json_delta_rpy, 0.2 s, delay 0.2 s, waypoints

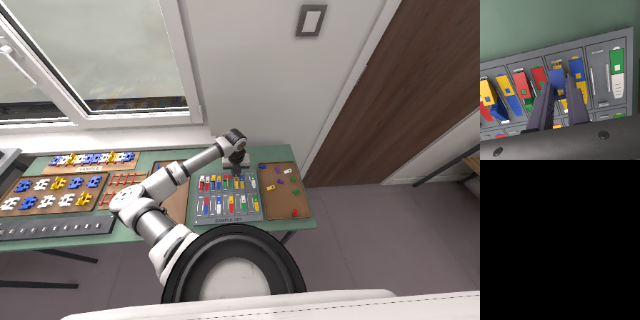R 674 -14 53, 0 1 -100, 0 -100 -1, 16. Base. Camera 244 -5 720, 61 -4 -79, -6 -100 0

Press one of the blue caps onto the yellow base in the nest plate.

{"arm": {"position": {"x": -1.1, "y": -0.1, "z": -16.8}, "rotation": {"roll": -0.1, "pitch": 0.0, "yaw": -0.4}, "grip": 0.00}, "base": {"forward": -0.6, "left": 0.1, "turn_left": 0.0}}
